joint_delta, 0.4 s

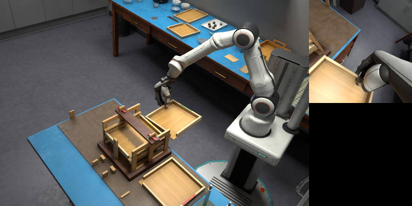R joints 81 25 112 -12 33 13, 171 -517 89, 12 37 -92, -13 -91 -39, 6, tips 22 52 176, 34 79 177, 8 80 177, -14 58 83, -29 54 77. Torso joints 580. Base. Camera 1330 203 1255, -63 -43 -65, -61 79 7

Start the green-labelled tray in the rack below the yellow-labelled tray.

R496510494518488487494t504534485i496483493m499484492r500500500l501500500 B500500500
